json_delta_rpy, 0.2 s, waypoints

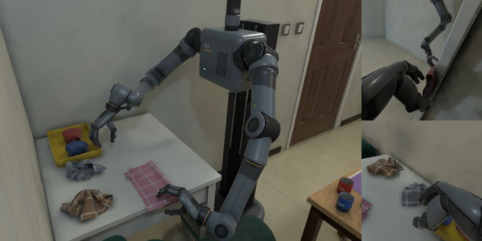R 647 -69 881, -1 10 -99, 100 5 0, 42, tips 17 18 124, 26 76 125, 6 76 124, -15 76 121. L 545 293 786, 65 -65 -41, 1 54 -84, 52, tips 17 -12 123, 27 -81 124, 6 -81 125, -16 -81 121. Base. Camera 861 925 1477, -46 -76 -46, -86 51 0

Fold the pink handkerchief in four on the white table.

{"right": {"position": {"x": -0.1, "y": 0.1, "z": 0.1}, "thumb": {"thumb_x": 0.1, "thumb_y": -0.2, "thumb_z": 0.0}, "index": {"index_x": 0.3, "index_y": 0.0, "index_z": 0.0}, "middle": {"middle_x": 0.0, "middle_y": 0.1, "middle_z": 0.0}, "ring": {"ring_x": -0.3, "ring_y": 0.0, "ring_z": 0.0}}, "left": {"position": {"x": 5.4, "y": -15.8, "z": -0.2}, "rotation": {"roll": 0.1, "pitch": 0.0, "yaw": 0.1}, "grip": 0.54, "thumb": {"thumb_x": 0.1, "thumb_y": -0.1, "thumb_z": 0.0}, "index": {"index_x": -0.2, "index_y": -0.2, "index_z": 0.0}, "ring": {"ring_x": 0.1, "ring_y": 0.3, "ring_z": 0.0}}}
